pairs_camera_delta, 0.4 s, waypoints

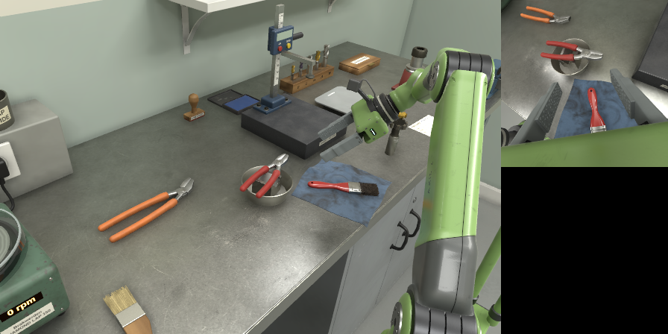R 167 -49 919, -77 48 42, 9 -58 81, 80. Camera 603, 4 -82 -58

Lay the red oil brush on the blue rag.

done
